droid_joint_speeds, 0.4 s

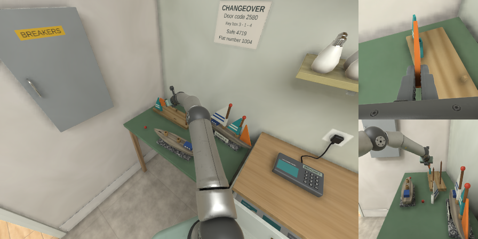R joints 15 70 12 45 36 25 119, 904 -78 983, 74 25 -63, 32 -95 0, 7. Torso joints 588. Head -19 41. Camera 13 123 1608, 71 -24 -66, -32 -95 0

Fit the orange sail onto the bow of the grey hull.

[0.07, -0.07, 0.08, 0.16, 0.03, -0.07, -0.11, 1.00, 0.000, 0.00, 0.00]
